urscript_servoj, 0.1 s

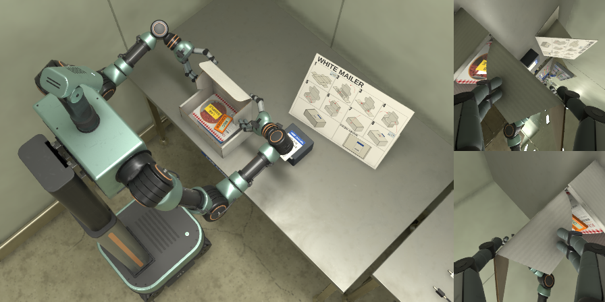R joints 20 13 85 75 -87 143, 560 -116 1019, 18 88 -44, -64 -23 -73, 89, tips 0 -54 145, 12 52 147, -12 53 146. L joints 18 14 86 76 -86 143, 559 120 1019, 20 -88 -43, 64 -21 74, 90, tips 0 54 145, 12 -52 147, -12 -54 147. Torso joints 808. Base. Camera -47 -759 2672, 24 32 -92, 74 -67 -4
servoj([0.3415, 0.2269, 1.4783, 1.3115, -1.5236, 2.4909]) # right
rq_move(75) # right
set_thumb([0.000, -0.054, 0.145]) # right
set_index([0.012, 0.052, 0.147]) # right
set_middle([-0.012, 0.053, 0.146]) # right
servoj([0.3228, 0.2388, 1.4941, 1.3254, -1.4998, 2.4979]) # left
rq_move(73) # left
set_thumb([0.000, 0.054, 0.145]) # left
set_index([0.012, -0.052, 0.147]) # left
set_middle([-0.012, -0.054, 0.147]) # left
set_torso([0.808])
set_base([0.000, 0.000, 0.0000])

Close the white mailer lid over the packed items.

servoj([0.2830, 0.2353, 1.5388, 1.3291, -1.4763, 2.4302]) # right
set_thumb([0.000, -0.054, 0.146]) # right
set_index([0.012, 0.053, 0.147]) # right
set_middle([-0.012, 0.051, 0.147]) # right
servoj([0.2635, 0.2558, 1.5531, 1.3493, -1.4497, 2.4305]) # left
rq_move(76) # left
set_thumb([0.000, 0.053, 0.145]) # left
set_index([0.012, -0.053, 0.147]) # left
set_middle([-0.012, -0.051, 0.147]) # left
set_base([0.000, 0.000, -0.0001])
